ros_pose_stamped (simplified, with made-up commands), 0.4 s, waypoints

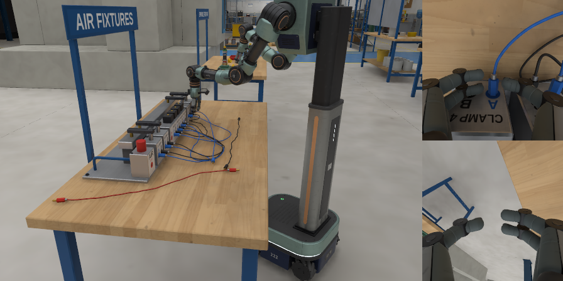R 599 -248 261, 32 -24 -92, -9 96 -28, 23, tips 0 -21 130, 12 19 131, -12 20 131. L 563 240 34, 0 0 -100, -51 86 0, 24, tips 0 21 129, 12 -20 130, -12 -20 131. Base. Camera -720 1589 584, 61 -70 -37, -76 -65 -1
right_pose: {position: {x: 0.5987, y: -0.2481, z: 0.2608}, orientation: {x: -0.068, y: 0.977, z: -0.133, w: 0.154}}
right_gripper: {position: 0.0233}
right_thumb: {thumb_x: 0.0000, thumb_y: -0.0210, thumb_z: 0.1299}
right_index: {index_x: 0.0115, index_y: 0.0192, index_z: 0.1308}
right_middle: {middle_x: -0.0115, middle_y: 0.0197, middle_z: 0.1310}
left_pose: {position: {x: 0.5625, y: 0.2401, z: 0.0345}, orientation: {x: 0.265, y: -0.964, z: 0.000, w: 0.001}}
left_gripper: {position: 0.0238}
left_thumb: {thumb_x: 0.0000, thumb_y: 0.0212, thumb_z: 0.1293}
left_index: {index_x: 0.0115, index_y: -0.0198, index_z: 0.1303}
left_middle: {middle_x: -0.0115, middle_y: -0.0198, middle_z: 0.1308}
base: {forward: 0.0000, left: 0.0000, turn_left: 0.000}

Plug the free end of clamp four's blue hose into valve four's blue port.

right_pose: {position: {x: 0.5988, y: -0.2480, z: 0.2607}, orientation: {x: -0.068, y: 0.977, z: -0.132, w: 0.154}}
right_thumb: {thumb_x: 0.0000, thumb_y: -0.0209, thumb_z: 0.1299}
right_index: {index_x: 0.0115, index_y: 0.0190, index_z: 0.1307}
left_pose: {position: {x: 0.5537, y: 0.2398, z: 0.0725}, orientation: {x: 0.265, y: -0.964, z: 0.000, w: 0.001}}
left_gripper: {position: 0.0237}
left_thumb: {thumb_x: 0.0000, thumb_y: 0.0217, thumb_z: 0.1294}
left_index: {index_x: 0.0115, index_y: -0.0200, index_z: 0.1302}
left_middle: {middle_x: -0.0115, middle_y: -0.0200, middle_z: 0.1302}
base: {forward: 0.0001, left: 0.0001, turn_left: 0.000}
